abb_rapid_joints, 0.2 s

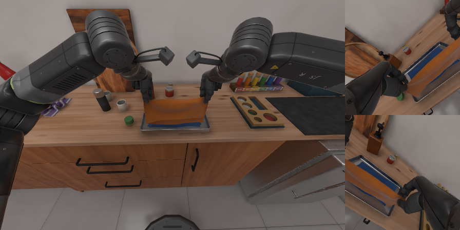R joints 123 41 -91 110 -100 82 -114, 504 -125 162, 0 0 -100, 100 7 0, 0, tips 16 38 124, 23 52 125, 6 53 125, -10 43 56, -22 42 51. L joints 104 32 -66 109 69 -102 65, 497 90 171, 0 1 -100, -100 8 0, 0, tips 14 -38 125, 22 -50 125, 4 -47 126, -10 -43 56, -22 -42 51. Torso joints 206. Base. Head 0 36. Camera 147 0 414, 73 0 -68, 0 -100 0
T_ROB_R: MoveAbsJ [123.0,41.0,-91.2,110.2,-100.2,82.3,-113.6], vmax, fine, tool0;
T_ROB_R: g_MoveTo 0.0;
T_ROB_R: Set_thumb [15.6,37.5,123.5];
T_ROB_R: Set_index [23.4,52.3,125.4];
T_ROB_R: Set_middle [6.4,52.5,125.0];
T_ROB_R: Set_ring [-9.9,43.3,55.8];
T_ROB_R: Set_little [-22.3,41.8,50.6];
T_ROB_L: MoveAbsJ [104.3,32.0,-65.9,108.7,68.9,-101.5,64.7], vmax, fine, tool0;
T_ROB_L: g_MoveTo 0.0;
T_ROB_L: Set_thumb [14.5,-38.2,124.8];
T_ROB_L: Set_index [22.5,-49.8,125.5];
T_ROB_L: Set_middle [4.4,-47.4,125.8];
T_ROB_L: Set_ring [-10.4,-42.6,56.2];
T_ROB_L: Set_little [-21.8,-41.7,51.2];
Set_torso [205.9];
Set_base [0.0,0.0,0.0];
Set_head [-0.1,35.5];

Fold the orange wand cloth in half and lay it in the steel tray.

T_ROB_R: MoveAbsJ [122.5,41.2,-91.5,110.5,-100.8,81.9,-113.3], vmax, fine, tool0;
T_ROB_R: Set_thumb [17.2,57.3,115.5];
T_ROB_R: Set_index [20.7,41.5,120.9];
T_ROB_R: Set_middle [5.1,44.0,120.5];
T_ROB_R: Set_ring [-10.0,43.5,55.7];
T_ROB_R: Set_little [-22.0,41.8,50.5];
T_ROB_L: MoveAbsJ [103.8,32.1,-66.1,109.0,68.4,-101.2,64.9], vmax, fine, tool0;
T_ROB_L: g_MoveTo 0.3;
T_ROB_L: Set_thumb [17.1,-61.9,115.2];
T_ROB_L: Set_index [20.0,-38.3,120.4];
T_ROB_L: Set_middle [5.1,-36.0,119.4];
T_ROB_L: Set_ring [-10.7,-42.8,55.8];
T_ROB_L: Set_little [-21.1,-40.8,51.8];
Set_head [0.0,35.5];
